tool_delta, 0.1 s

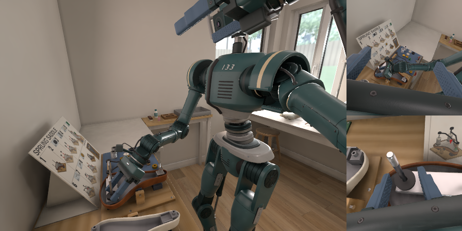R -222 408 469, -61 64 -46, -61 0 80, 46. L 59 -69 357, -67 32 67, 71 3 70, 110. Base. Camera 480, -1 28 96, 100 2 0

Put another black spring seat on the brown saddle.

R500500497 L500500500 B500500500
